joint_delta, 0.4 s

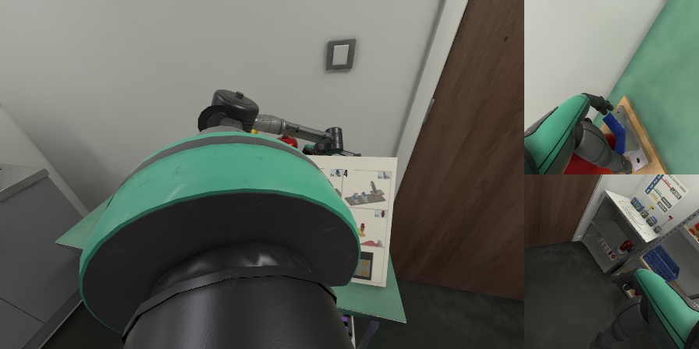R joints 49 32 -47 131 28 -109 60, 424 -75 176, 0 0 -100, 100 0 0, 96, tips 15 -12 123, 21 106 124, 4 106 125, -13 107 122, -28 104 102. L joints 42 94 -64 83 48 -69 67, 305 731 50, -42 18 -89, -38 -92 0, 89, tips 15 5 125, 24 -99 125, 6 -99 125, -10 -40 66, -21 -39 59. Torso joints 272. Base. Head 80 34. Camera 58 88 523, 9 81 -58, 98 -17 -9

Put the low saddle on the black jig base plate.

Rt500500500 L496494497496496504506495t500498500i500504500m500504500r500500501l500500500 B500500500
